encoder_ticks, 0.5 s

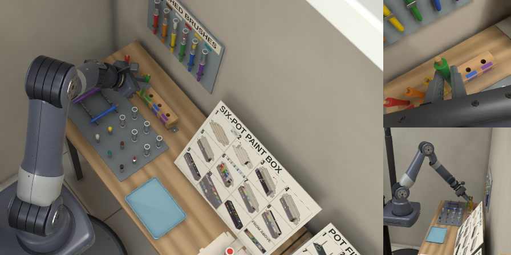R joints -33 40 98 -81 35 118, 566 178 147, 72 -22 -66, -29 -96 0, 14. Torso joints 510. Base. Camera 8 -443 1509, 37 27 -89, 74 -66 11
1672,2500,3165,1121,2450,3387,14,510,0,0,2048

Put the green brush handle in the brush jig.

1669,2595,3168,843,2542,3666,0,510,0,0,2048
